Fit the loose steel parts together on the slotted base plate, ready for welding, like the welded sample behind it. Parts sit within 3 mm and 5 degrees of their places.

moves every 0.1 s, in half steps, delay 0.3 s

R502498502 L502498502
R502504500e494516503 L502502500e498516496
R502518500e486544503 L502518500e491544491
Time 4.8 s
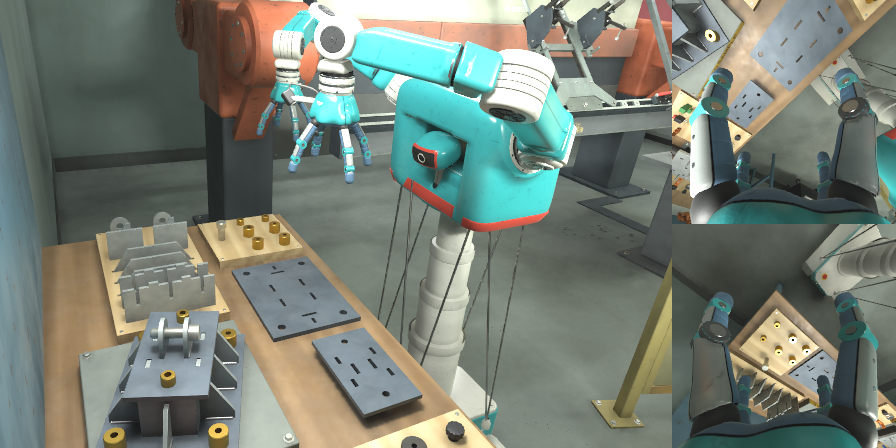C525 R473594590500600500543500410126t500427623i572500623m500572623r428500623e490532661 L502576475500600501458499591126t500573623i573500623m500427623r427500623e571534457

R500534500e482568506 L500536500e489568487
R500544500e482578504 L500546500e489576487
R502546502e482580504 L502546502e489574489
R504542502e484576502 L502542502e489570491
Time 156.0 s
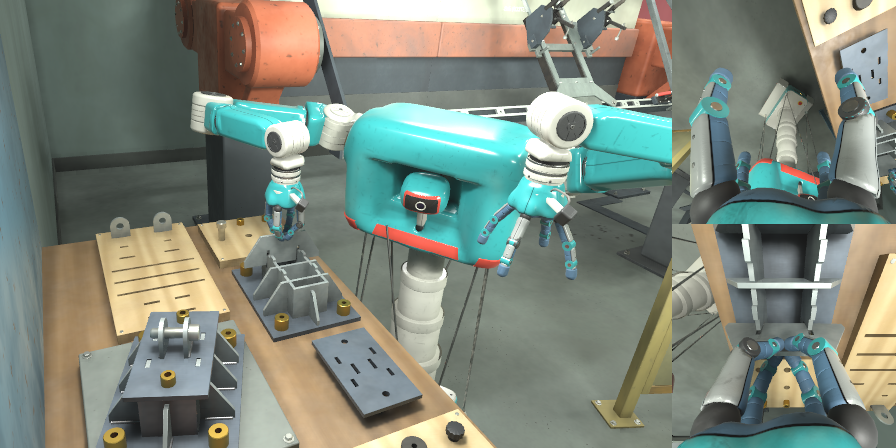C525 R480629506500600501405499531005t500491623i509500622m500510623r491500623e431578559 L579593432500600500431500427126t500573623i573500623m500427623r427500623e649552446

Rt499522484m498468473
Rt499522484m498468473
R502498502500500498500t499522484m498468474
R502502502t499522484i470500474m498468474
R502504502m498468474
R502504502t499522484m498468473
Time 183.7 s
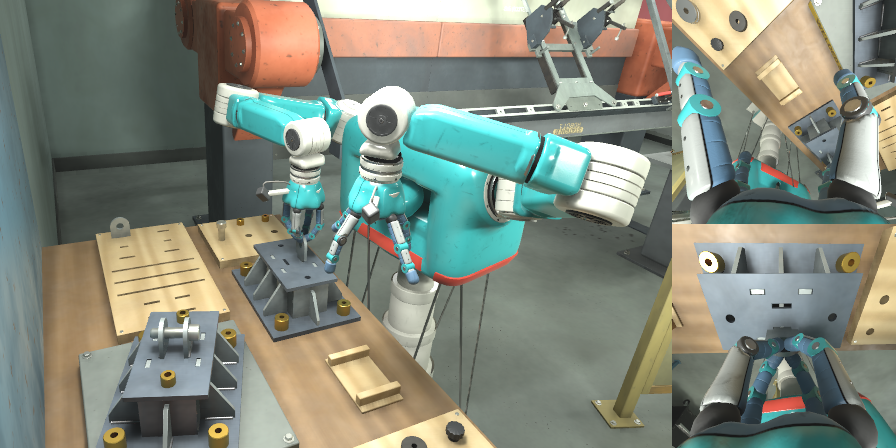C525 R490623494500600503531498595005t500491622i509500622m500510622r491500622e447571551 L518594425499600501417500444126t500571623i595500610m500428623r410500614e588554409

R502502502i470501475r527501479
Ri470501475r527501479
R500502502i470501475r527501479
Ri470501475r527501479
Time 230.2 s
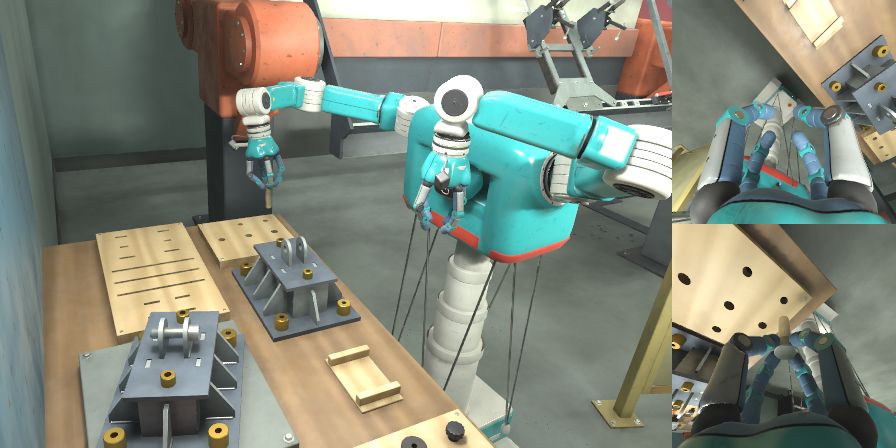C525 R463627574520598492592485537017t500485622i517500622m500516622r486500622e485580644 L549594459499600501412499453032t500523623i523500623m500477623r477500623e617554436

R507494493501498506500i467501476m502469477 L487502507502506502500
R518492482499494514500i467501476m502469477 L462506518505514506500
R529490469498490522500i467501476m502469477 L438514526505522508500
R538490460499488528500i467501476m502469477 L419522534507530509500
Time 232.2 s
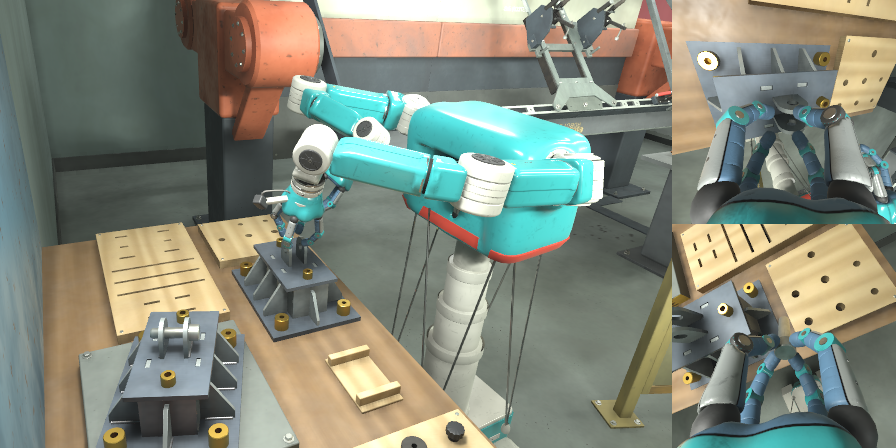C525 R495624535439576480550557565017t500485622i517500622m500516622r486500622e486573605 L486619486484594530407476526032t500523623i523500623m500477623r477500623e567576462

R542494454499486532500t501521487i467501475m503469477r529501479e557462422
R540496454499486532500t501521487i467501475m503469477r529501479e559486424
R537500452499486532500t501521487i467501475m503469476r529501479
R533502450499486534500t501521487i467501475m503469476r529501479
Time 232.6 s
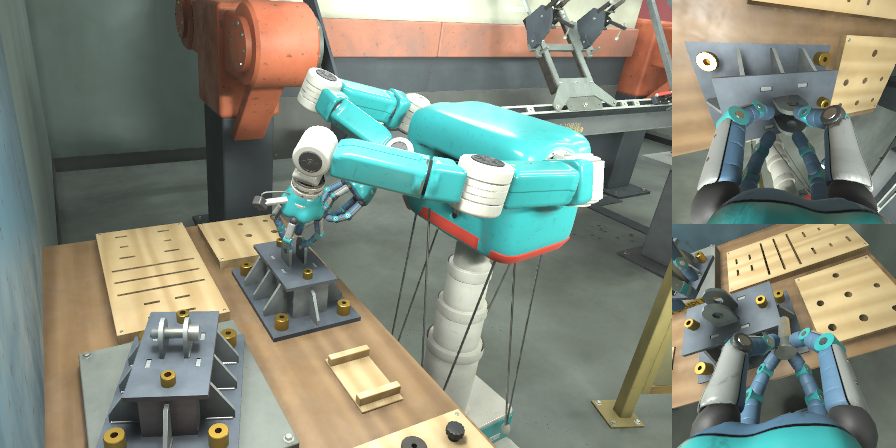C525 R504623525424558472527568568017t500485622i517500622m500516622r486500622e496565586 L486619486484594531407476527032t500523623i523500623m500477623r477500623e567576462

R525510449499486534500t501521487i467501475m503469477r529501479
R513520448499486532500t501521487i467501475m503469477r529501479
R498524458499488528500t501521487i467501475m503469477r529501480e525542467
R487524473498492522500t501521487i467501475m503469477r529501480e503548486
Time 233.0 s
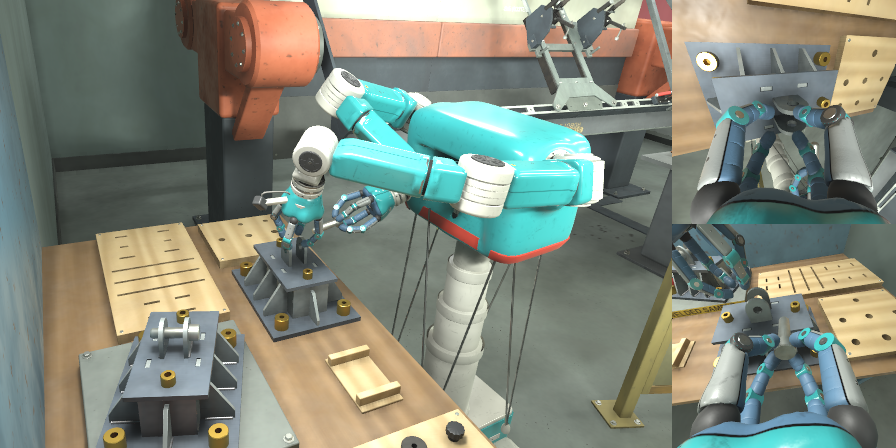C525 R512623514415537463502572569017t500485622i517500622m500515622r486500622e508564571 L486619486484594531407476527032t500523623i523500623m500477623r477500623e567576462

R485518487499494512500t501521487i467501475m503469477r529501480e499530494
R487506493t501521487i467501475m503469477r529501480
R492496497t501521487i467501475m503469477r529501480
R496496498t501521487i467501475m503469478r529501480
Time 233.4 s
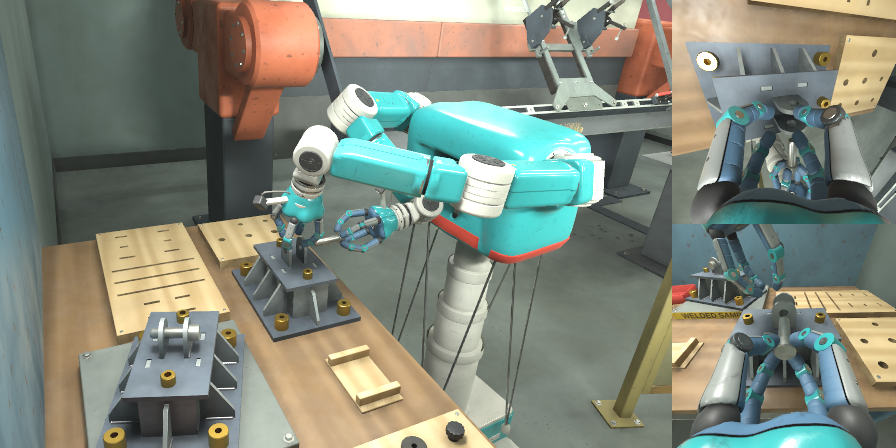C525 R512628504412519456481571568017t500485622i517500622m500515622r486500622e514572563 L486619486484594531407475526032t500523623i523500623m500477623r477500623e567576462

Rt501521487i467501474m503469477r529501480
Rt501521487i467501474m503469477r529501480
R502496502t501521487m503469477r529501480
Rt501521487i467501475m503469477r529501480
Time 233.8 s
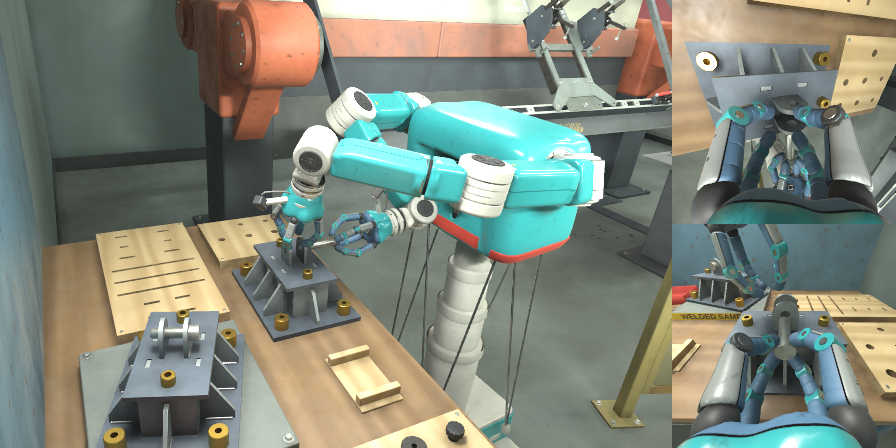C525 R510630503413517454479571567017t500485622i517500622m500515622r486500622e514573564 L486619486484594531407475527032t500523623i523500623m500477623r477500623e567576462

Rt501521487m503469477r529501480
R498498500498502504500t501521487i467501475m503469477r529501480 L499504510
R494498501497504506500t501521487i467501475m503469477r529501480 L493518527502500500500
R494498501t501521487i467501475m503469477r529501480 L493524529504502500500
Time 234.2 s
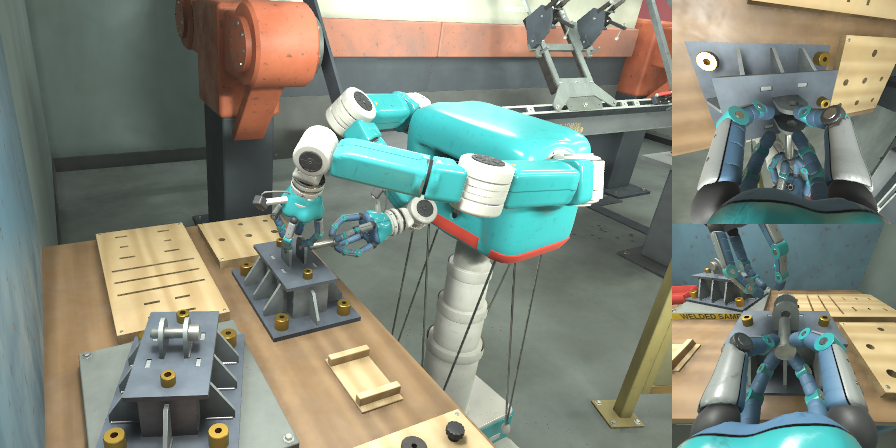C525 R510630503413517454479571567017t500485622i517500622m500515622r486500622e514573564 L486619486484594531407475527032t500523623i523500623m500477623r477500623e567576462

R494496499498502502500t501521487i467501475m504469477r529501480 L496520517
Rt501521487i467501475m504469477r528501480 L499512508
Rt501521487i467501475m504469477r528501480 L500506504
Rt501521487i467501475m504469477r528501480 L500502504
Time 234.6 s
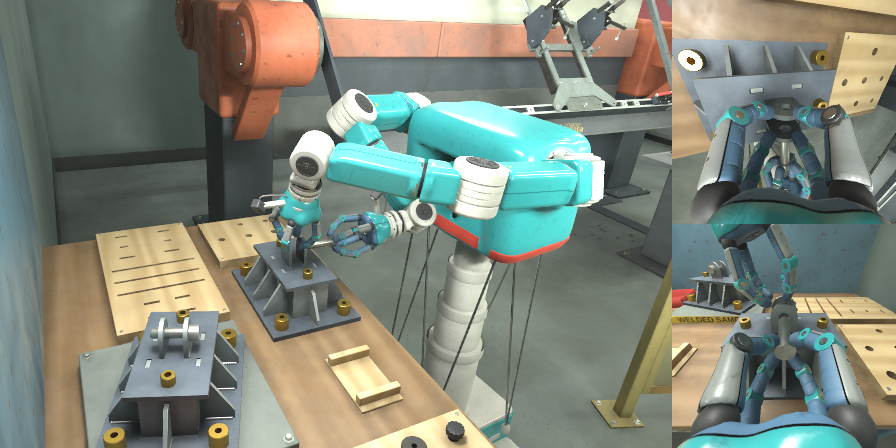C525 R509630503412514456478571567017t500485622i517500622m500515622r486500622e514574563 L485623490485593532407475527032t500523623i523500623m500477623r477500623e565578464

Rt501521487i467501475m504469477r528501480
Rt501521487i467501475m504469477r528501480
Rt501521487i467501475m504469477r528501480
Rt501521487i467501475m504469477r528501480
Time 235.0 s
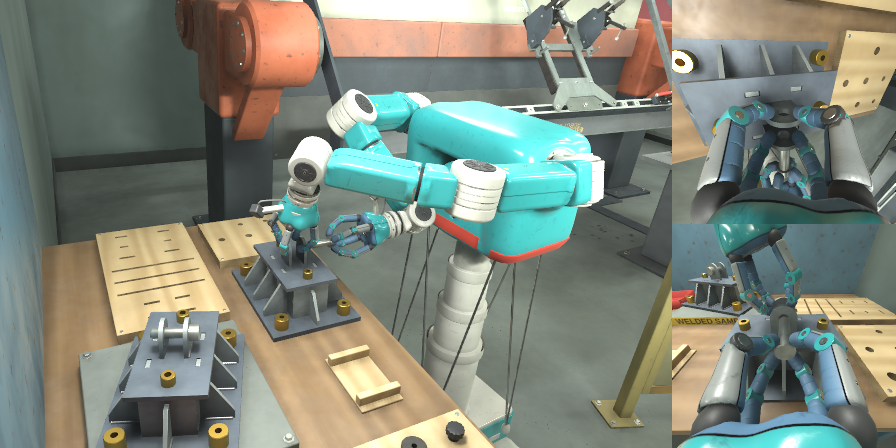C525 R508630503411514456478571567017t500485622i517500622m500515622r486500622e514574563 L484625492484593532407475527032t500523623i523500623m500477623r477500623e565580464

R500498500t501521487i467501475m504469477r528501480
R498498498t501521487i467501475m504469477
R494498497t501521487i467501475m504469478r528501481
R492496497t501521487i467501475m504469478r528501481
R492496497t501521487i467501475m504469478r528501481
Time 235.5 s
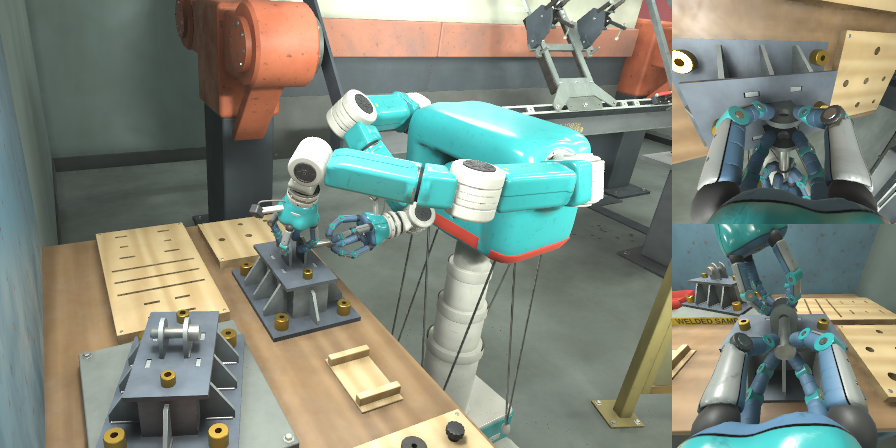C525 R508630502411514456478571567017t500485622i517500622m500515622r486500622e514574563 L484625492484593532407475527032t500523623i523500623m500477623r477500623e565580464

R491496495t501521487i467501475m504469478r528501481
R491496495t501521488i467501475m504469478r528501481
R492496497t501521488i467501475m504469478r528501481e502494500
R492496497t501521487m504469478r528501481e506490497
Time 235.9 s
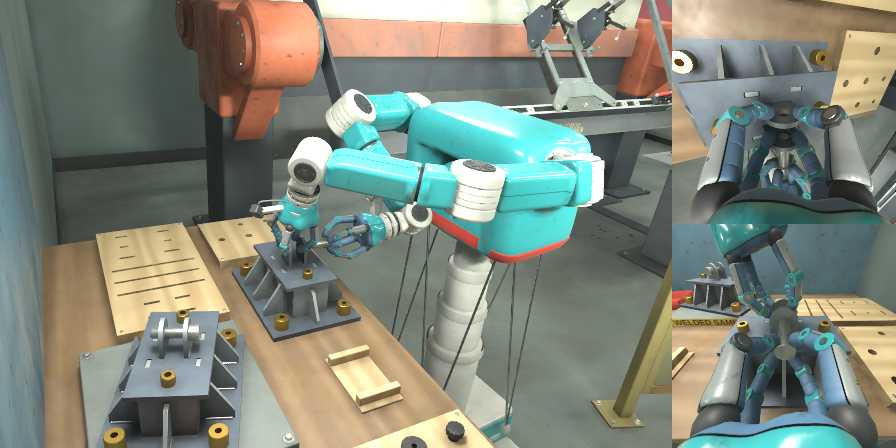C525 R506630501411514456478571567017t500485622i517500622m500515622r486500622e514574563 L484625492484593532407475527032t500523623i523500623m500477623r477500623e565580464

R494496497t501521487i466501474m504469478r528501481e506490497
R492496497t501521487m504470478r528501481e500500500
R492498497t501521487i467501475m504470478r528501481e496504502
R492498497t501521487m504470478e500500500
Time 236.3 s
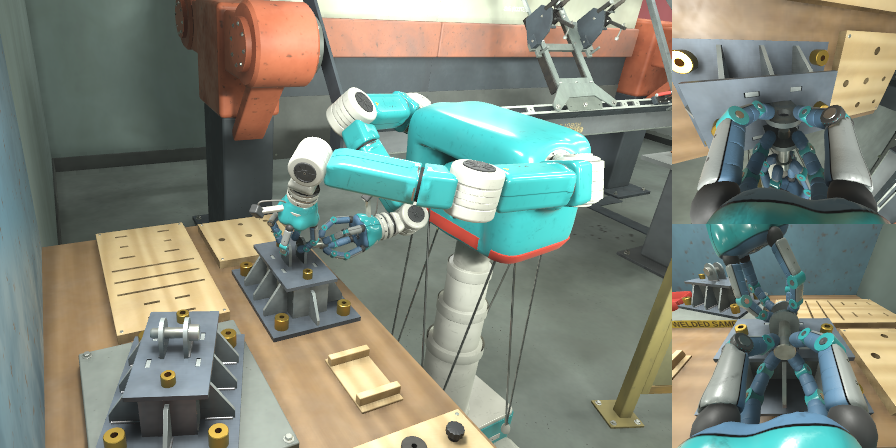C525 R503630500411514456478571567017t500485623i517500622m500515622r486500622e514573563 L484625492484593532407475527032t500523623i523500623m500477623r477500623e565580464

R491496495t501521487m504470478e500500500
R491496495t501521486i466500474m504470478
R492496497t501521486m504470478
R492496497t501521487i467500475m504470478
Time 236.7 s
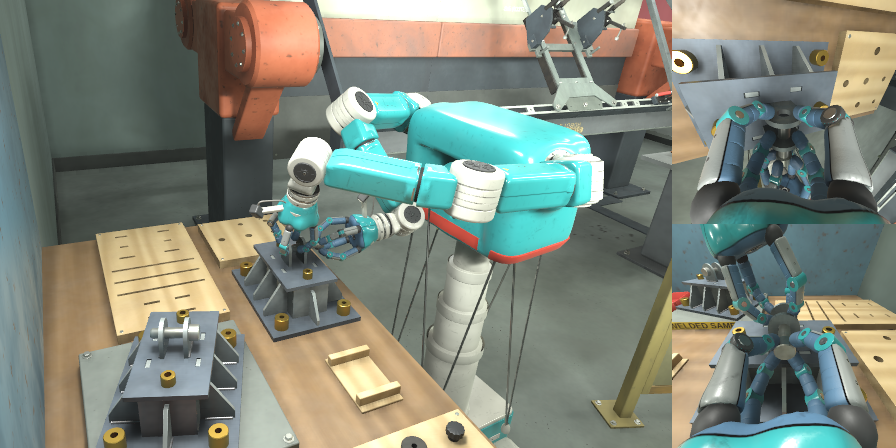C525 R501630499411514456478571567017t500485623i517500622m500515622r486500622e514573564 L484625492484593532407475527032t500523623i523500623m500477623r477500623e565580464

R494496497t501521487m504469478
R494496497t501521487m504469478
R492496497t501521487m504469478e504496498
R489496495t501521487m504469478e504494498
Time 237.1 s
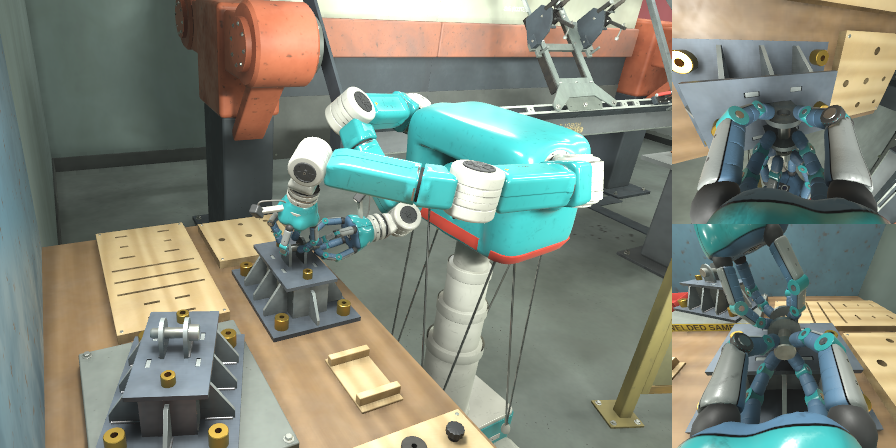C525 R499630498411514456478571567017t500485622i517500622m500515622r486500622e513573564 L484625492484593532407475527032t500523623i523500623m500477623r477500623e565580464

R491496495t501521487i467500474m504469478e504496498
R492498497t501521487m504469478e500500500
R492496497t501521487m504469478
R492496497t501521487i467500475m504469478
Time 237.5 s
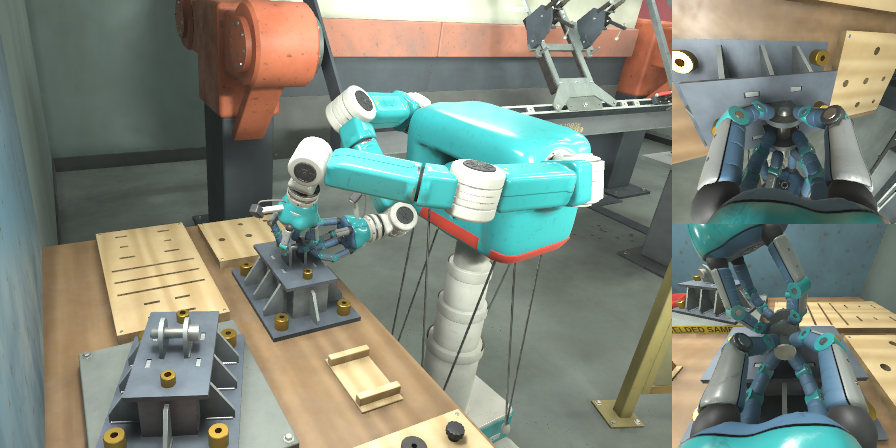C525 R497630497411514456478571567017t500485622i517500622m500515622r486500622e513572564 L484625492484593532407475527032t500523623i523500623m500477623r477500623e565580464

R492496497t501521487m504469478
Rt501521487m504470478
R496498498t501521487i467500474m504470478
Rt501521487m504470478
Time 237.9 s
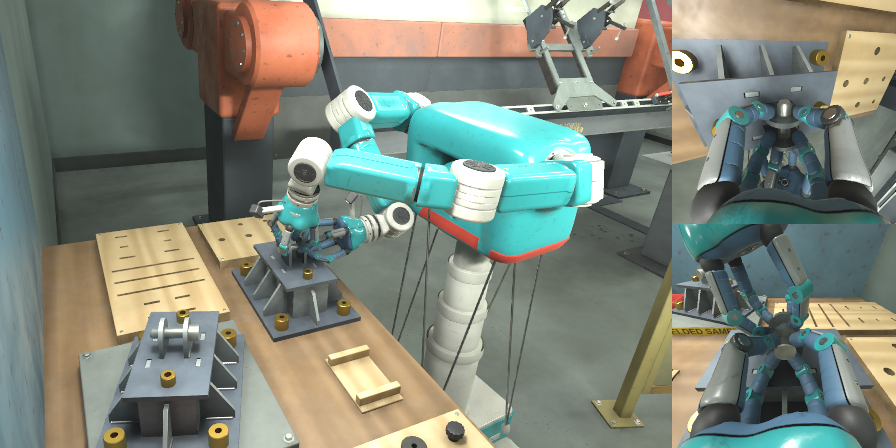C525 R495630496411514456478571567017t500485622i517500622m500515622r486500622e513572564 L484625492484593532407475527032t500523623i523500623m500478623r477500623e565580464

Rt501521487m504470478
Rt501520488i468500476m503470479r526500483 Lt500501500i501500500m500498501r498500501
Rt501510495i483500491m502484492r514500493 Lt500502500i502500500m500496501r496500501
Rt500499500i500500501m500499500r501500500
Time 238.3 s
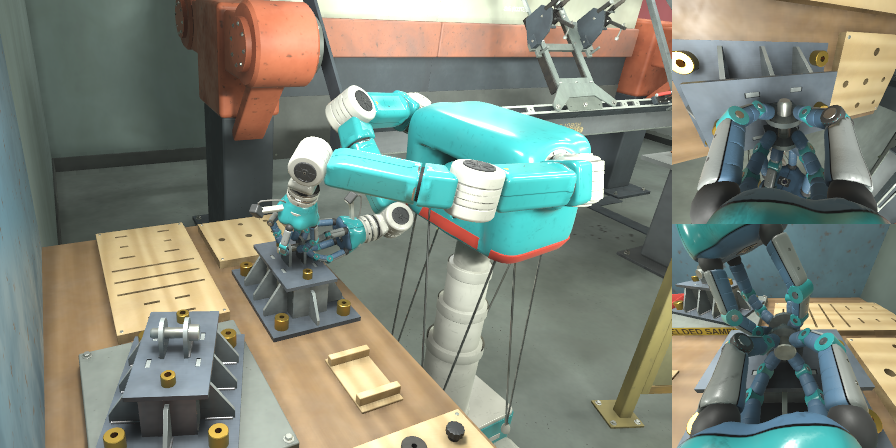C525 R495630495411514456478571567017t500485622i517500622m500515622r486500622e513572564 L484625491484593532407475527031t500523623i523500623m500478623r478500623e565580464

Rt500498500i501500500m500501500r499500500 Lm500496501
Rt500497500i502500500m500503500r498500500 Lm500495501r495500501
Rt500497500i503500500m500504500r497500500
Rt500496500i504500500m500504500r497500500 Lr494500501
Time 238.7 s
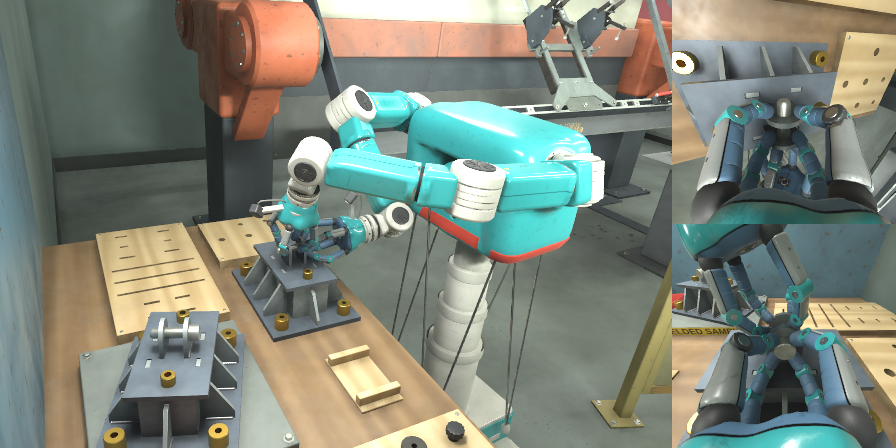C525 R495630495411514456478571567020t500483623i518500623m500516623r485500623e513572564 L484625491484593532407475527034t500524623i524500623m500477623r478500623e565580464

Ri504500500m500505500r496500500
Rt500496501i505500500m500505500 Lm500495500
Rt500496501m500506500 Lr495500501
Ri504500501r496500500
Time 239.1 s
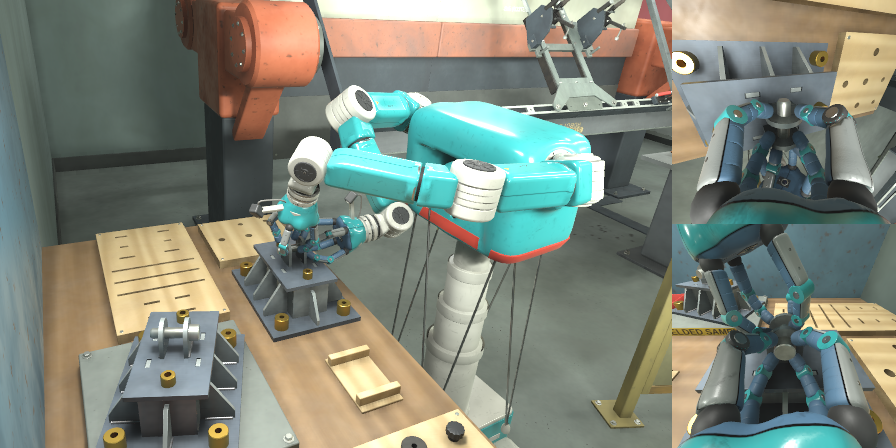C525 R495630495411514456478571567023t500482622i520500622m500518622r482500623e513572564 L484625491484593532407475527035t500525623i525500623m500476623r476500623e565580464

R509500507t500495502i504500501m500506501 L506488499m500496501
R526500516m500507502 L509470493
R539488526t500500501i501500501 L512448483m500500501r499500500
R544470536t500502499i497500500 L516432474m500503500r502500500
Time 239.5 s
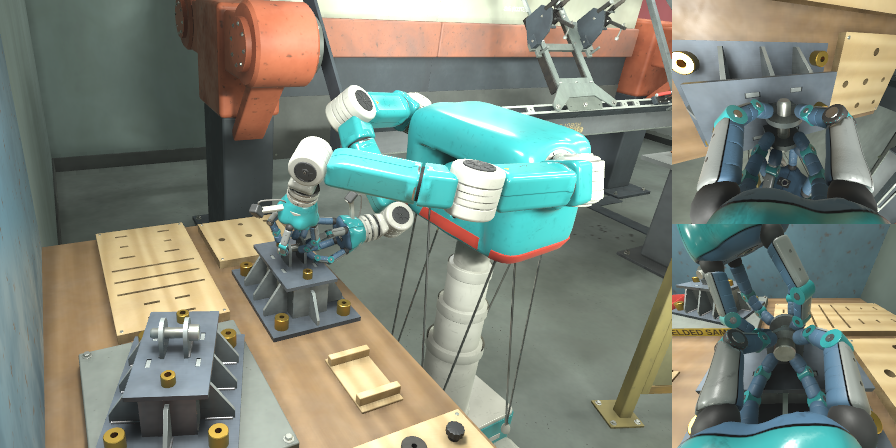C525 R495629495411514456478571567026t500479622i522500621m500519621r481500622e513572564 L484625491484593532407475527037t500525623i525500623m500474623r475500623e565580464

R531452547t500502499i497500500m500500501e505446512 L524424457r503500500
R510438559t500500499i499500500m500498500r499500501e510420521 L534424438
R494436561t500499501e517406528 L543432425
R483446556i501500501e521412530 L544446421
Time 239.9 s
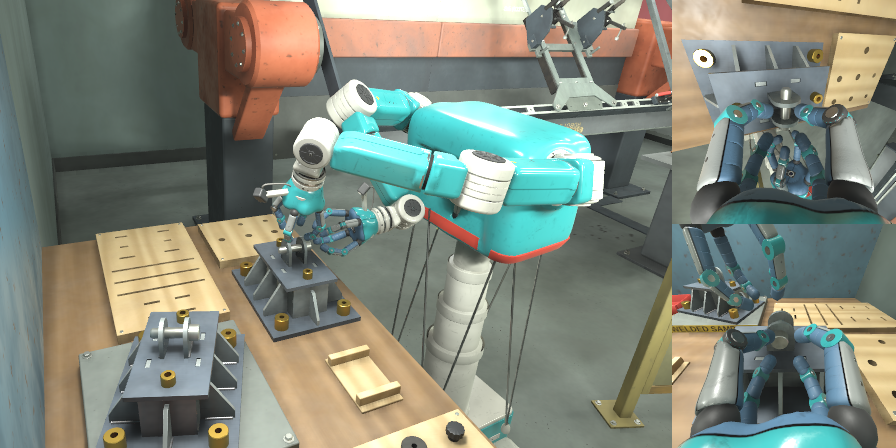C525 R502625502411514456478571567033t500478623i523500622m500525623r478500622e514569565 L487613486484593532407475527038t500525623i525500623m500473624r473500624e567575462

R484462540t500499501e518440522 L534466440
R492484517 L516486474
hold
R500498500
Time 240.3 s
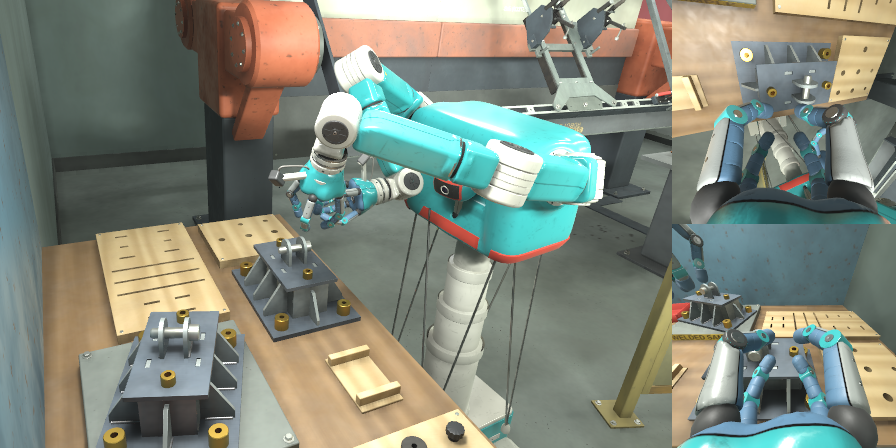C525 R500613514412513455477571567032t500477623i523500623m500523623r477500623e517549570 L495600470484593532407475527036t500525623i525500623m500475623r475500624e574568455

hold
L502496500
hold
hold
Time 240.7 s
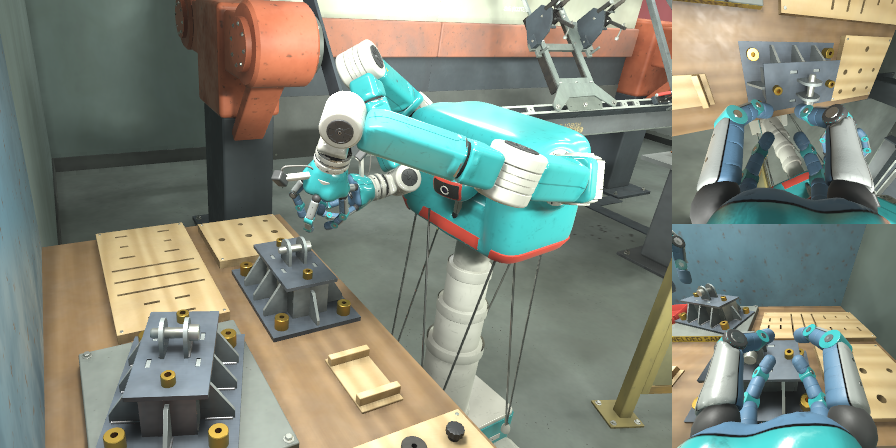C525 R499613515411514456477571567033t500477623i524500623m500523623r477500623e518546572 L496600469484593532407475527036t500525623i525500623m500475623r475500624e575567454

hold
hold
hold
hold
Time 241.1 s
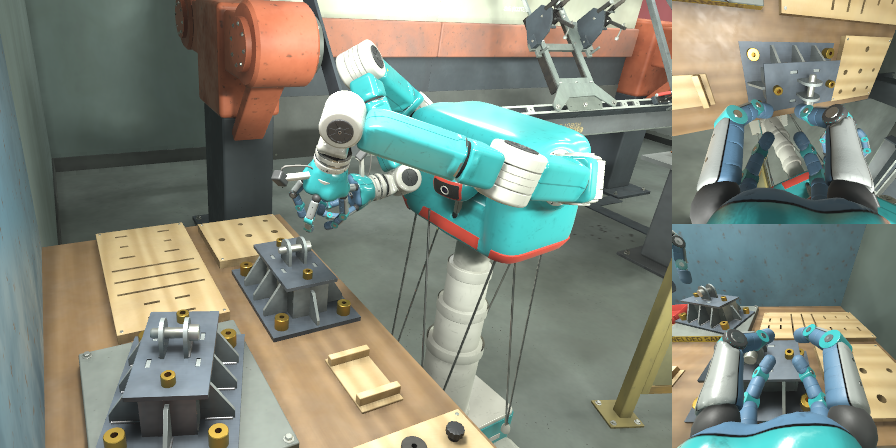C525 R499613515411514456477571567033t500477623i523500623m500523623r477500623e518546572 L496600468484593532407475527036t500525623i525500623m500475623r475500624e575567454

hold
hold
hold
hold
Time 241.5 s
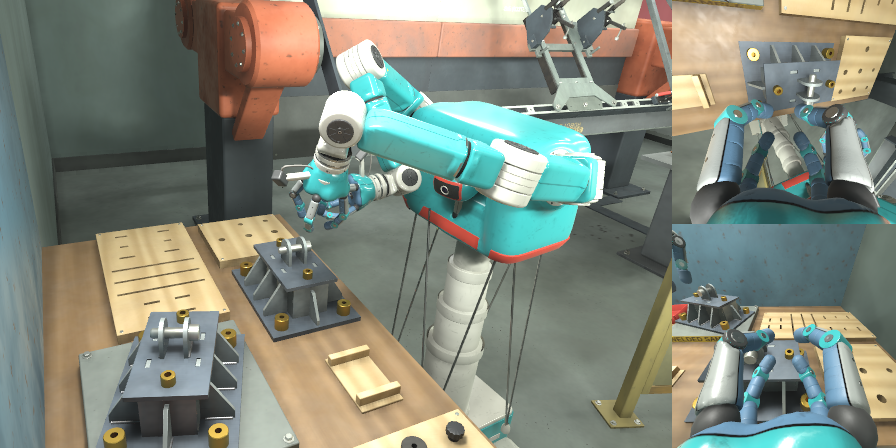C525 R499613515411514456477571567033t500477623i523500623m500523623r477500623e518546572 L496600468484593532407475527036t500525623i525500623m500475623r475500624e575567454

hold
hold
hold
hold
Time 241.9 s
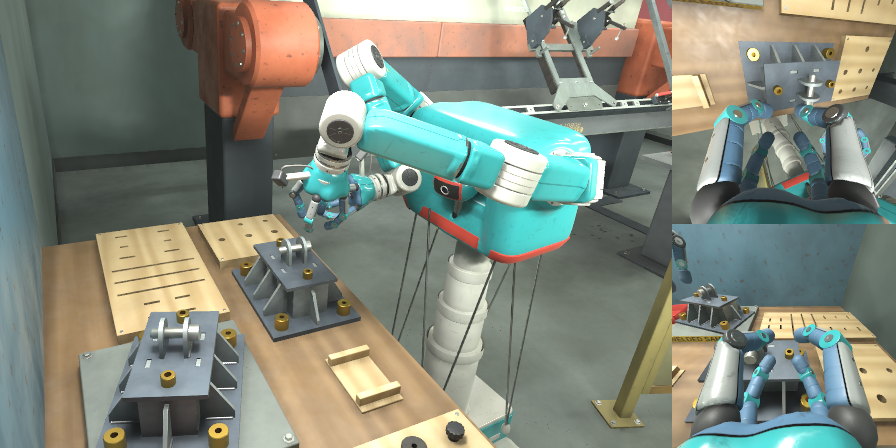C525 R499613515411514456477571567033t500477623i523500623m500523623r477500623e518546572 L496600468484593532407475527036t500525623i525500623m500475623r475500624e575567454

done
